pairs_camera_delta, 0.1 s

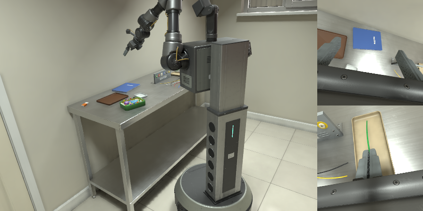R 253 -345 2220, -56 46 69, 60 -34 72, 2. L -195 -386 1685, -45 35 82, 63 -53 57, 110. Base. Camera 1485, -6 -92 -39

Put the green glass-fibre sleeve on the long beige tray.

R: position x=-9 y=+17 z=+14 rotation rx=+0.2 ry=+0.2 rz=+0.0 grip=-2 | L: position x=+0 y=+0 z=+0
